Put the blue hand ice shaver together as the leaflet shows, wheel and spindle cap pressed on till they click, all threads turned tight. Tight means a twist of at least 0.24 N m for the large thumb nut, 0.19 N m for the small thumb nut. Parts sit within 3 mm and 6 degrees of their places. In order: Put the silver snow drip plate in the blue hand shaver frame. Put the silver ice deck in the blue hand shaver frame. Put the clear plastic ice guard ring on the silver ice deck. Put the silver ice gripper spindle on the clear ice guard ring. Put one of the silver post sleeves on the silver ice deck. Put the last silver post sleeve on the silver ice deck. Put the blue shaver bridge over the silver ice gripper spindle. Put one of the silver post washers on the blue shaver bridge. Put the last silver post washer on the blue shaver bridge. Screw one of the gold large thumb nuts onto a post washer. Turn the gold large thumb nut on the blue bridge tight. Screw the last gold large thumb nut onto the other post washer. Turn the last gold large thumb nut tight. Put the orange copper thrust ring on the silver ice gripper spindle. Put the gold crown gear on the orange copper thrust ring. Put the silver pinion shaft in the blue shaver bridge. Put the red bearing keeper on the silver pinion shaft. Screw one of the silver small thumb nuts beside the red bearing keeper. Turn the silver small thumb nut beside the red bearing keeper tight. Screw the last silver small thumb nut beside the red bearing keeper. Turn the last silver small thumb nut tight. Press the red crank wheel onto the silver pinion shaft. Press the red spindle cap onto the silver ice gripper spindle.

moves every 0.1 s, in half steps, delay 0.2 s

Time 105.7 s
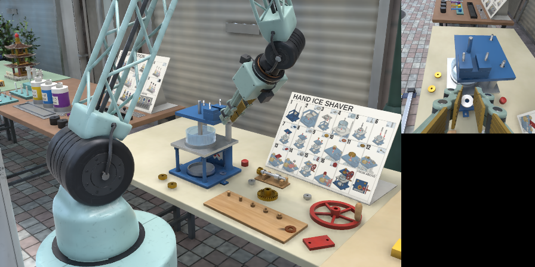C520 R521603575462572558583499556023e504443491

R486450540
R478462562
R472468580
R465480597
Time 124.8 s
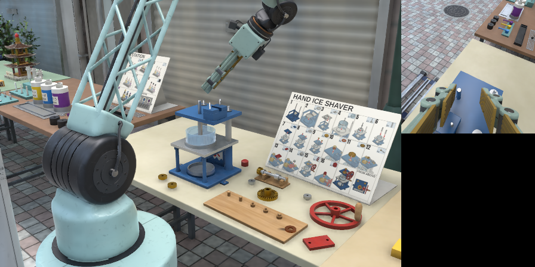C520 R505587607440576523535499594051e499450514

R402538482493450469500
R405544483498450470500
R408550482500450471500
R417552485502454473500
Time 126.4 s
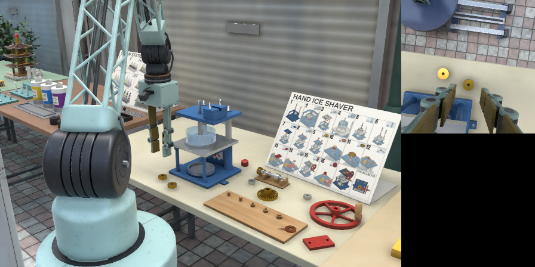C520 R461644598499600498428500569051e454455541

R502538500
R500520500
hold
R500500500502500500500
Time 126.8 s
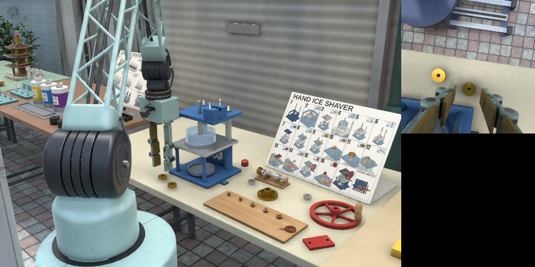C520 R462655599500600499427500569051e456462551

hold
R500500500
R500508500
R500522500
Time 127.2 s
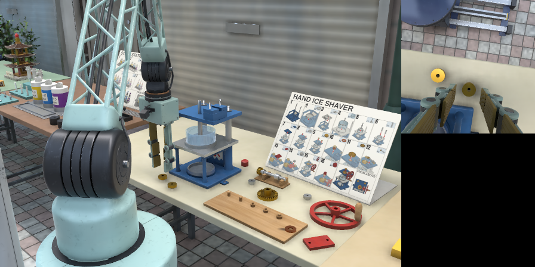C520 R462655598500600500427500569051e456463551

R498536500
R498544500
R498538500
R500526500
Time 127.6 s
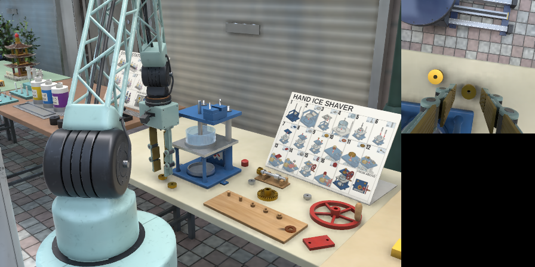C520 R461661598500600500427500569051e456465554

R500514500
hold
hold
hold
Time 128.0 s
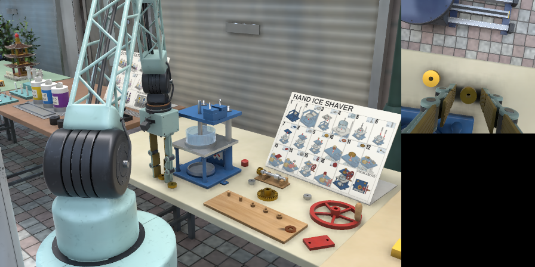C520 R461666599500600500427500569051e456470559

R500500500500500500460
R500500500500500500460
R500500500500500500460
R500500500500500500463
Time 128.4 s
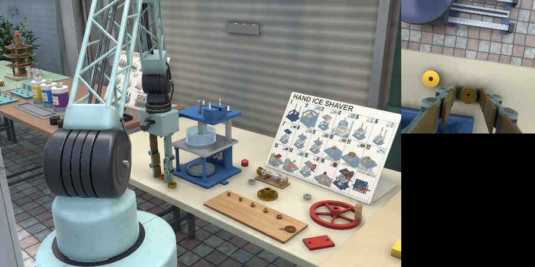C520 R461666599500600500427500569037e456470559

hold
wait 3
R500486500
R500468500
R500436498
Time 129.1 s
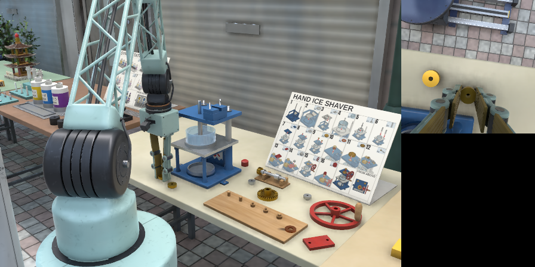C520 R461666599500600500427500569029e456470559

R500408500
R500384500
R500378500498498500500
R500382500498480500500
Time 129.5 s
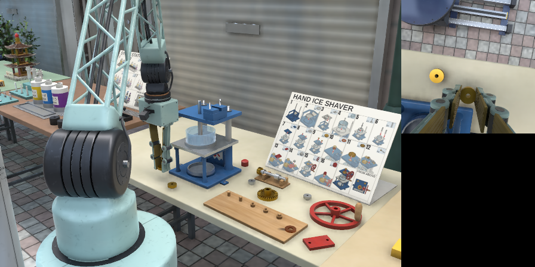C520 R461653599500600501427499569029e455461549

R500394500498460500500
R500414502498440500500
R500432502496426499500
R500444500496420499500
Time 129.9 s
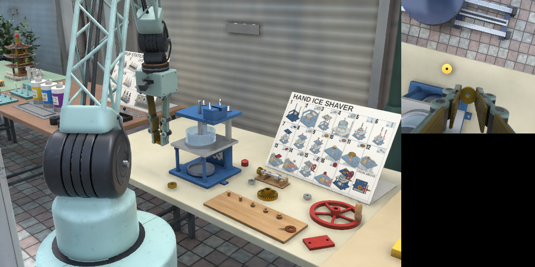C520 R461628598500600501418499557029e453447530

R500446502498420500500
R503448504500420500500
R505450505500420500500
R512452510500420500500
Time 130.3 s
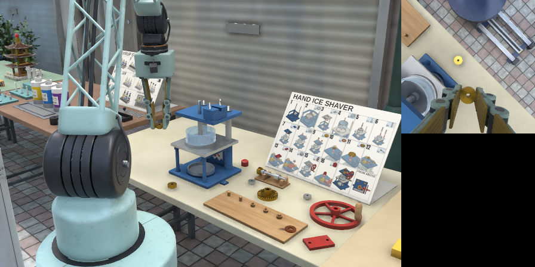C520 R461615599500600500400500504029e451442521

R520456516498420500500
R527466521498420500500
R534476528500422498500
R539484529500424498500
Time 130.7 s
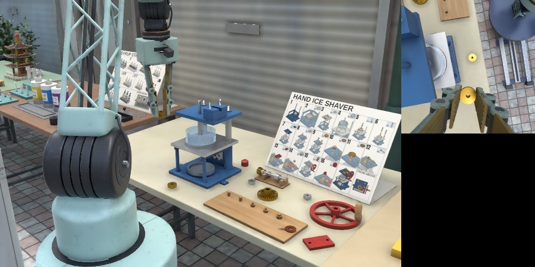C520 R464603601500600500419500441029e452439515

R539490529500424498500
R539492531502424500500
R540492533502424500500
R539494531502424498500
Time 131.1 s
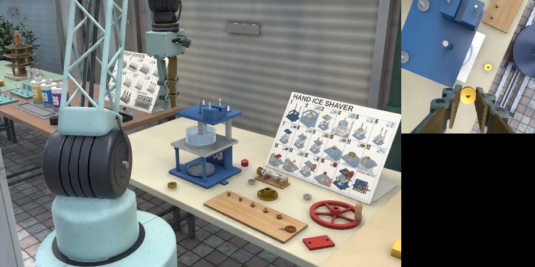C520 R471600606500600499458499409029e455441517

R539494531502424498500
R539492531502424498500
R539492531502424500500
R540494533502424500500
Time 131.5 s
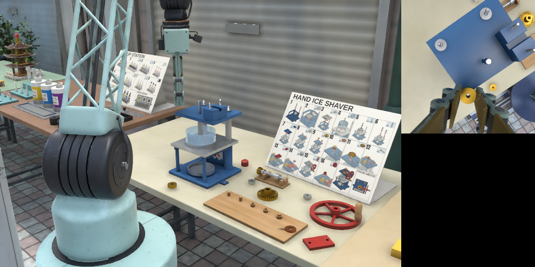C520 R480599613500600499514499401029e459443522

R544492536502424500500
R547492537502430498500
R551492540502444498500
R549492537502462498500
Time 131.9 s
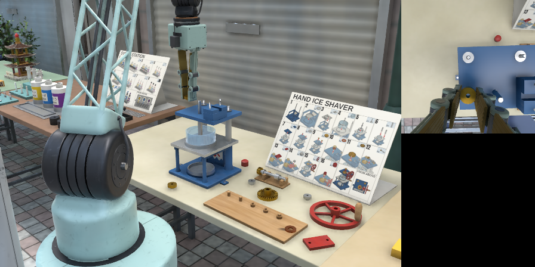C520 R488597620499600500565500424029e463446526

R534494528502482500500
R517498515502494498500
R507498505
hold
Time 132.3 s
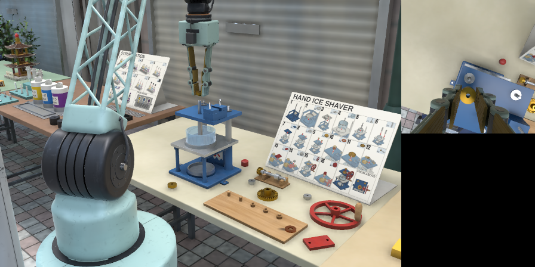C520 R498596628499600499585500447029e468450531

hold
R504510511
R510520520
R510526520
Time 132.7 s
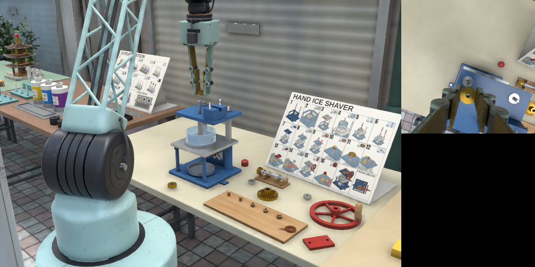C520 R499595628501600500585500448029e468450531

R506522511
hold
R500504500
hold
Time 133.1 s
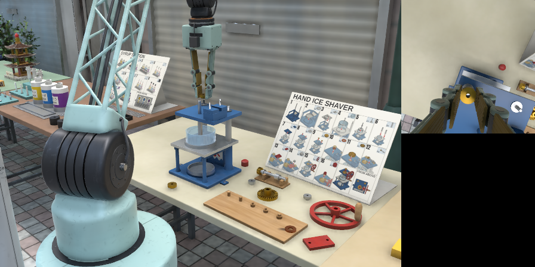C520 R500600632500600499585499448029e470454536

hold
hold
R500502500
R500504502
R500506502
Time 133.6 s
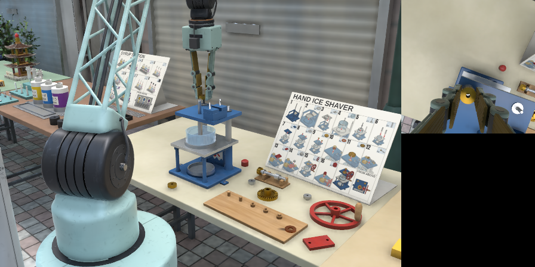C520 R500600632500600500585500448029e470454536

R500506500
R500508500
R500508500
R500508500
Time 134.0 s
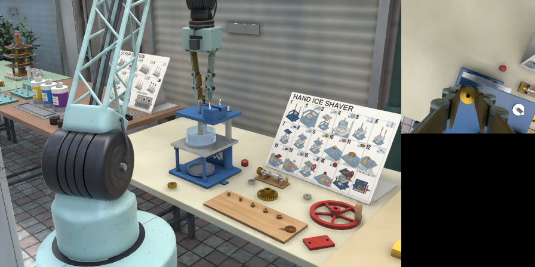C520 R500602632500600500585500448029e470454537

R500506500
R500506500
R500508500
R500508500
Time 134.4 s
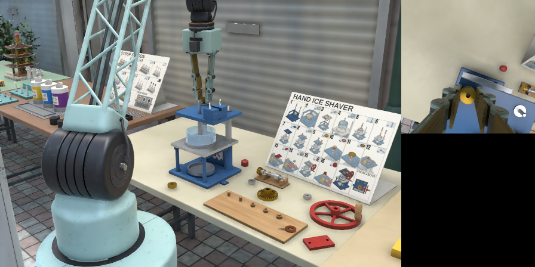C520 R500603632500600500585500448029e470455537

R500506500
hold
hold
R500504500500534500500
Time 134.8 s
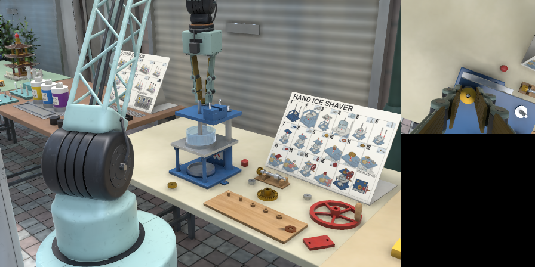C520 R500604632500600500585500448029e470455538

R500504500500570500500
R502504500500584500500
R502504500500584500500
R502504500500584500500
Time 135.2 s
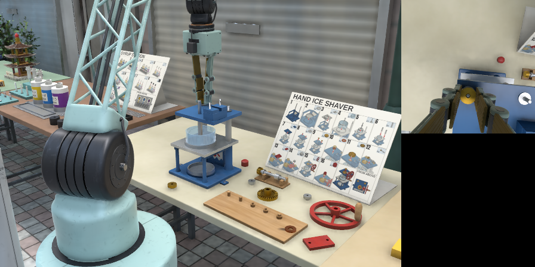C520 R500604632500600500564500423029e470455538

R502504500500584500500
R502504500500584500500
R502504500500584500500
R502504500500584500500
